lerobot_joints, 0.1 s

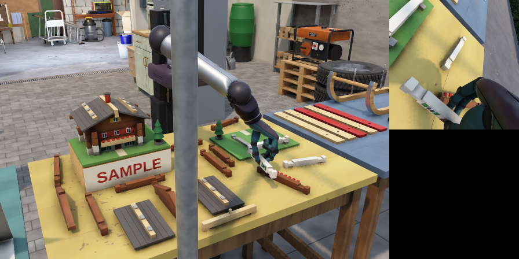R joints 38 79 60 68 -46 42 -69, 685 -25 73, 18 -22 -96, 28 95 -17, 13, tips 15 33 124, 24 61 125, 6 61 125, -10 41 57, -22 41 52. Torso joints 790. Base. Camera 1503 -728 616, -81 44 -38, 48 88 0
{"j1.pos": 38.1, "j2.pos": 79.0, "j3.pos": 59.6, "j4.pos": 68.2, "j5.pos": -45.6, "j6.pos": 42.1, "j7.pos": -69.4, "grip.pos": 14, "thumb_x.pos": 15.2, "thumb_y.pos": 32.8, "thumb_z.pos": 123.9, "index_x.pos": 24.2, "index_y.pos": 60.7, "index_z.pos": 125.1, "middle_x.pos": 6.0, "middle_y.pos": 61.0, "middle_z.pos": 124.9, "ring_x.pos": -9.6, "ring_y.pos": 41.1, "ring_z.pos": 57.2, "little_x.pos": -21.5, "little_y.pos": 41.0, "little_z.pos": 52.0, "t1.pos": 790.2, "forward.pos": 0.0, "left.pos": 0.0, "turn_left.pos": 0.0}

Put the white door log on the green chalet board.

{"j1.pos": 36.0, "j2.pos": 64.2, "j3.pos": 47.0, "j4.pos": 89.5, "j5.pos": -47.9, "j6.pos": 21.8, "j7.pos": -38.8, "grip.pos": 0, "thumb_x.pos": 17.7, "thumb_y.pos": 53.7, "thumb_z.pos": 115.9, "index_x.pos": 22.2, "index_y.pos": 49.2, "index_z.pos": 121.1, "middle_x.pos": 5.5, "middle_y.pos": 50.9, "middle_z.pos": 120.5, "ring_x.pos": -9.7, "ring_y.pos": 41.1, "ring_z.pos": 57.0, "little_x.pos": -21.2, "little_y.pos": 40.8, "little_z.pos": 52.1, "t1.pos": 790.3, "forward.pos": -0.2, "left.pos": -0.1, "turn_left.pos": 0.0}
